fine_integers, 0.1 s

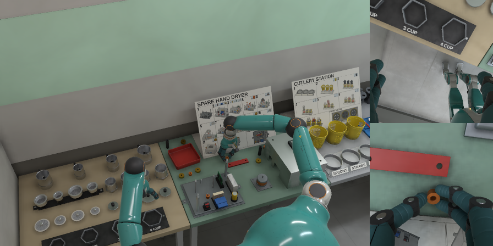R 594 -256 878, 0 1 -100, 18 98 1, 10, tips 0 -14 146, 12 14 147, -12 13 147. L 484 328 1085, 0 0 -100, 0 -100 0, 126, tips 0 75 145, 12 -74 147, -12 -74 147. Base. Camera -331 736 2346, 58 -45 -68, -62 -78 -1
59406,-25585,87802,2890,31280,123,984,0,-1374,14580,1151,1360,14700,-1152,1280,14703,48436,32777,108526,31412,6,3,12610,0,7514,14545,1152,-7404,14655,-1151,-7405,14655,0,0,0

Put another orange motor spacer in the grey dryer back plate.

59406,-25595,87795,2892,31281,122,0,0,-1174,14480,1151,1160,14600,-1152,1080,14603,48435,32777,108522,31413,6,1,12610,0,7514,14545,1152,-7404,14655,-1151,-7405,14655,-3,5,0
